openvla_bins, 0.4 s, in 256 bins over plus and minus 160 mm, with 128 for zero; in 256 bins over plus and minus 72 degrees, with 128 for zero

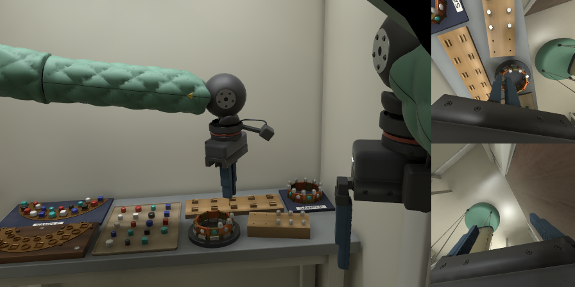R 192 118 384, 6 95 30, 96 3 -26, 110. L 30 102 826, 6 95 29, -45 29 -84, 8. Base. Camera 1256, -6 -95 -30

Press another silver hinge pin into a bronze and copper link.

129 128 128 128 128 128 255 125 131 130 128 129 128 1 128 128 128
